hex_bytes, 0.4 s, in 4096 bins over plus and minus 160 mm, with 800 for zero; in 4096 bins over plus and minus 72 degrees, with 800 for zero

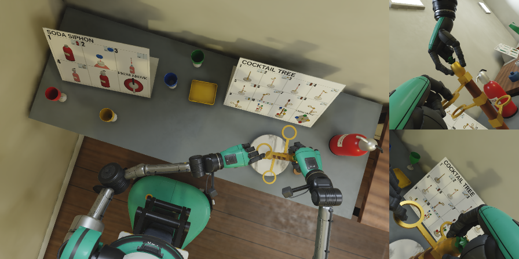R 351 1052 -36, 0 100 0, -9 0 100, 23, tips 15 29 124, 23 65 125, 7 67 125, -10 43 55, -22 42 50. L 227 1123 -34, 69 71 15, -69 71 -16, 40, tips 15 -9 124, 15 -84 125, 7 -44 74, -10 -40 66, -21 -39 59. Base. Camera 1414, 1 100 6, 100 -1 0

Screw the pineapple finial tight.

809809802801808CF4EBC800800800800800800800800800800800800800800800800800800800800800967800800800800800800800800800800800800800800800800800800
